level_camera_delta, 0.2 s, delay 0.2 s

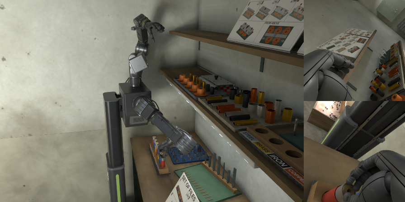R 55 892 1494, 1 100 0, -97 1 23, 10, tips 12 28 103, 19 52 105, 5 49 103, -8 34 52, -18 33 48. L 25 115 1534, 42 80 -44, -37 59 72, 81, tips 13 10 103, 18 -89 104, 3 -90 105, -11 -90 102, -24 -88 86. Base. Camera 1816, -1 32 95, 100 2 0

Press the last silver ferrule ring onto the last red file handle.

R501490500501507501490t501508497i499497499m500501500r500500500l500500499 L503500500500500500500 B500500500
